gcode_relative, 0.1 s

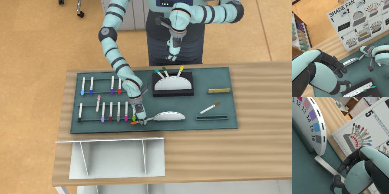R 691 -74 18, 0 0 -100, 91 41 0, 2, tips 15 26 90, 16 45 91, 5 36 56. L 558 30 370, -34 -36 -87, -85 -28 45, 16, tips 13 -25 105, 20 -53 105, 5 -54 106. Base. Camera 1625 192 1605, -56 -14 -82, -17 98 -6

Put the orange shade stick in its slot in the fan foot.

T1 G91 G1 X0.4 Y-1.7 Z4.3 A0.0 B0.0 C0.0 S0.0
